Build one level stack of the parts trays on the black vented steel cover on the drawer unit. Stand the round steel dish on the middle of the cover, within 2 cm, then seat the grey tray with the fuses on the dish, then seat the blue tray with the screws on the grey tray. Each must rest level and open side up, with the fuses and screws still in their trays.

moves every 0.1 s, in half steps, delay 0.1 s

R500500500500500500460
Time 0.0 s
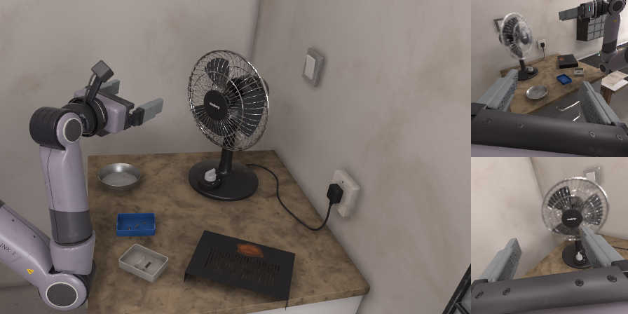C530 R463586449541507591590510459094e445654387 L366607487597508479477530407094e269660502

R503506508499502502460
R507514520496504505460
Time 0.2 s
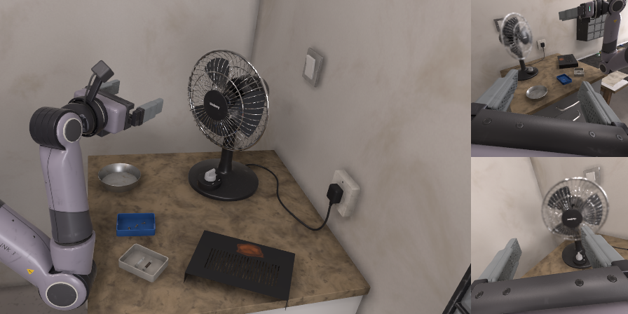C530 R463586449541507591590510458094e445654387 L366607487597508479477530407094e269660502

R514528537493506508500
R522542555491508512500
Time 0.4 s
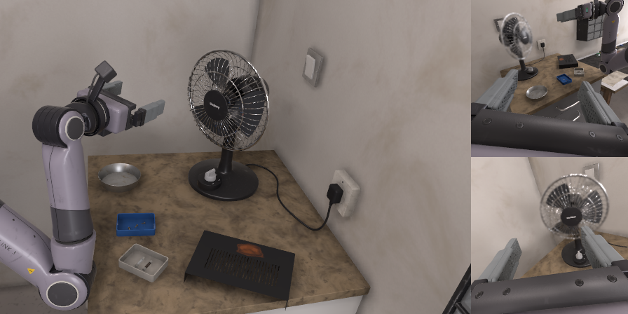C530 R464588452543509590589511457079e445654387 L366607487597508479477530407094e269660502

R523556569487512517462
R523564575484514520500
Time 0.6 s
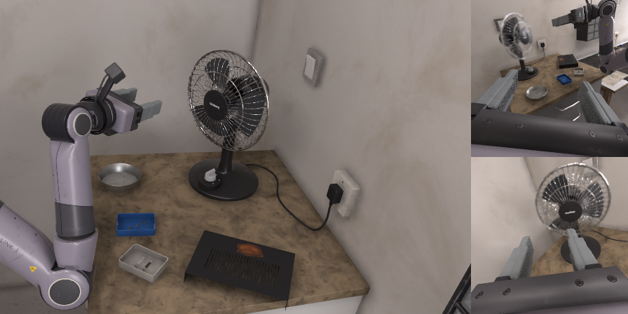C530 R466593458545515588587514453039e445654387 L366607487597508479477530407094e269660502

R521568574483516521500
R517572573483518523500e507492543
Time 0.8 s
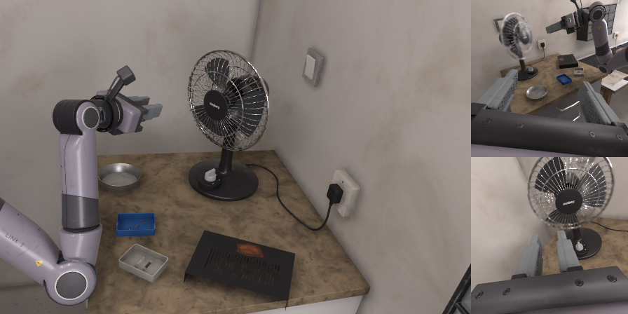C530 R469600467548524585584517448026e446653389 L366607487597508479477530407094e269660502

R511572566482518525500
R503570559483518523500
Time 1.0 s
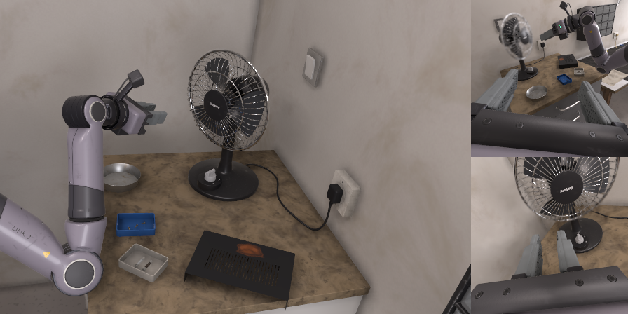C530 R470608474551533579578521441026e447652393 L366607487597508479477530407094e269660502

R491574552483516523500e512482524
R476582546483514521500e521474502
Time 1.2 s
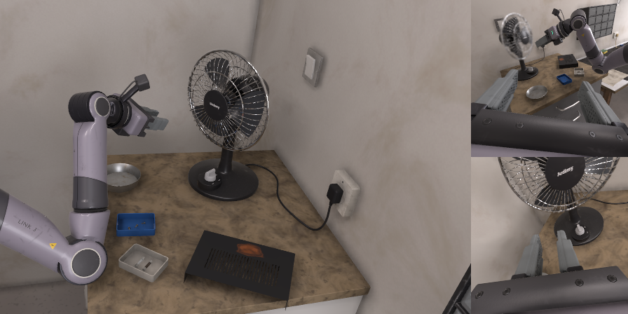C530 R470615481553543573572523435026e447652398 L366607487597508479477530407094e269660502

R461584528484514520500e521474491
R442580506487514518500e517476489
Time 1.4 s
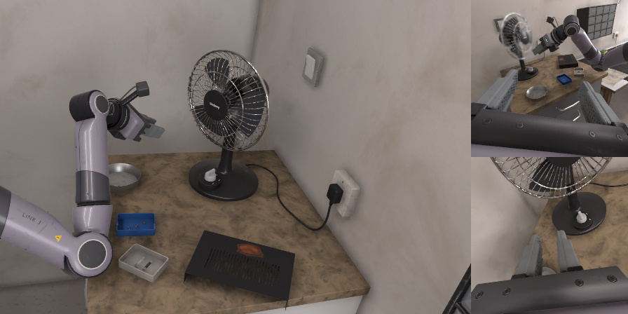C530 R467624485553551568567524430026e449649399 L366607487597508479477530407094e269660502

R428572487487514518500e517476489
R422568474486512520500e515476495
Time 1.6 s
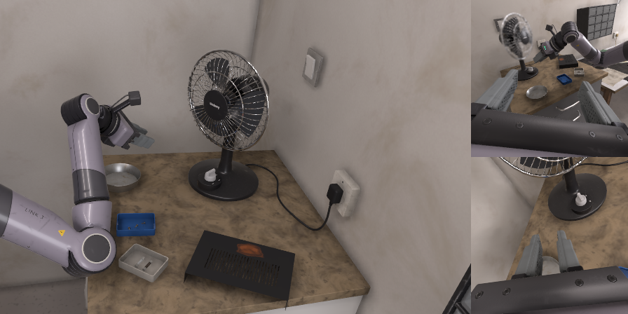C530 R460632485553558562561525425026e451646398 L366607487597508479477530407094e269660502

R425566471486512520500e515476501
R429566473484514520500e514478509
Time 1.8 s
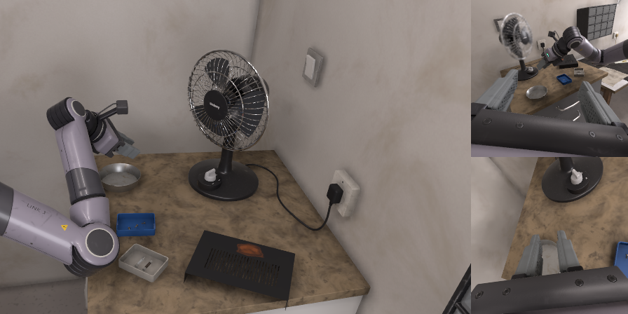C530 R452640482551565557556525421026e452644397 L366607487597508479477530407094e269660502

R444562479487512518500e506484513
R462556488490510515500e504492506
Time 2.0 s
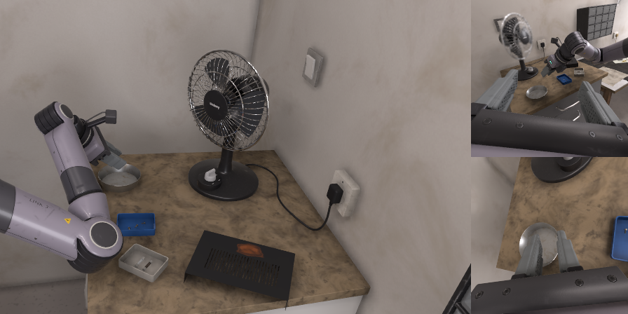C530 R445646479550571550550524417026e454642398 L366607487597508479477530407094e269660502

R481548495492506510500e504494501
R496534500493504506500e504494500
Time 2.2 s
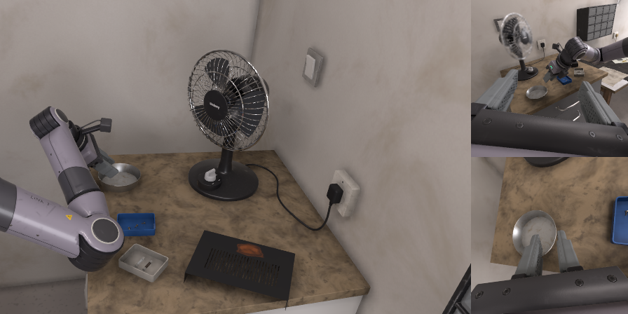C530 R442652478548575546546523415026e454641399 L366607487597508479477530407094e269660502

R500520500e503496497
hold
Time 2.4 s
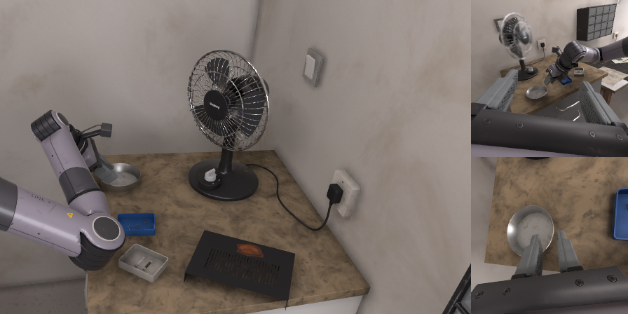C530 R441656478547576544545522413026e455640399 L366607487597508479477530407094e269660502

R500500500
hold
hold
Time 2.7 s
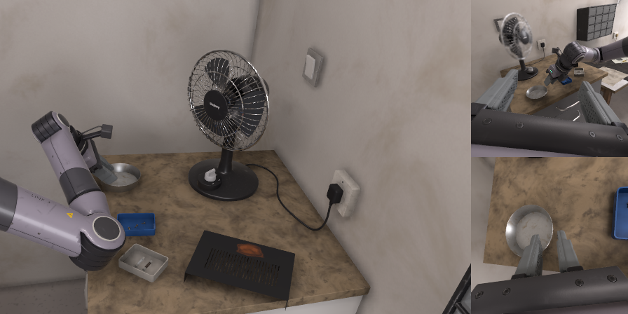C530 R441656478547577544545522414026e455640398 L366607487597508479477530407094e269660502

R505506504e503494497
R514514509e510484491
R523526513e509484488
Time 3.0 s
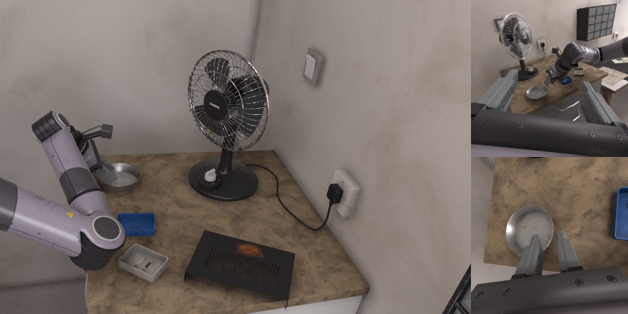C530 R442656478547577544545522414026e455639398 L366607487597508479477530407094e269660502

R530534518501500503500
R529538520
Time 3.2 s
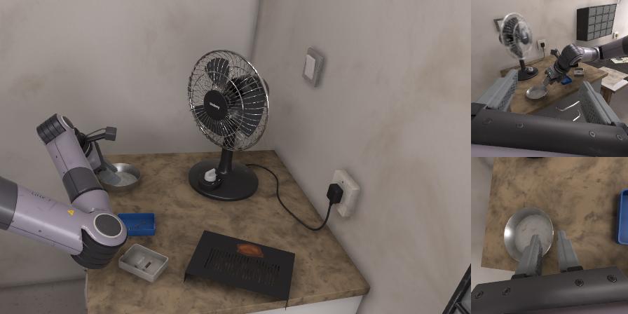C530 R444659480547577544545522414026e456638397 L366607487597508479477530407094e269660502

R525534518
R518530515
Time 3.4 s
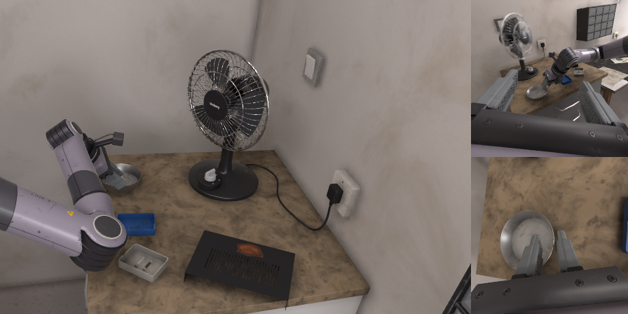C530 R447663482546577544545523414026e456638396 L366607487597508479477530407094e269660502

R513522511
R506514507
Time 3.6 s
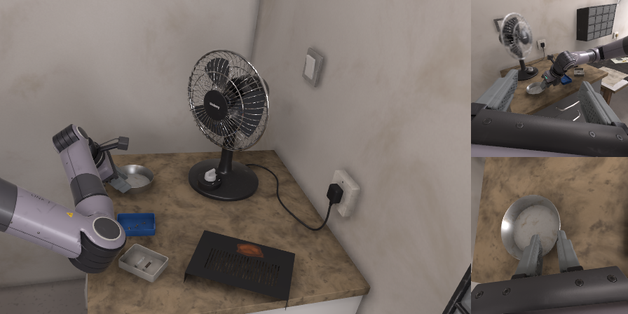C530 R450666484546577544545523414026e456639396 L366607487597508479477530407094e269660502

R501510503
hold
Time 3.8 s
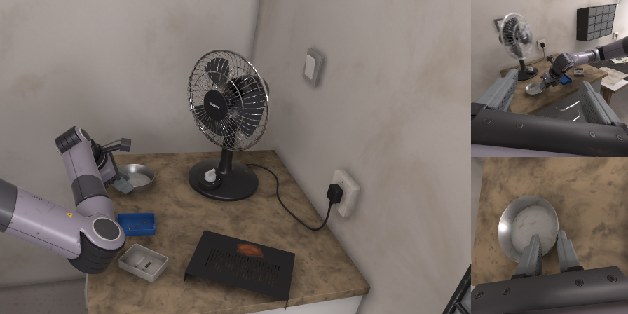C530 R450667485546577545545523414026e455639396 L366607487597508479477530407094e269660502

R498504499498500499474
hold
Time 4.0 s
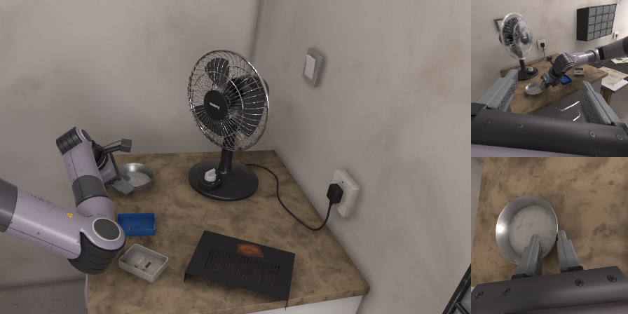C530 R451667485546577545545523414026e455639396 L366607487597508479477530407094e269660502

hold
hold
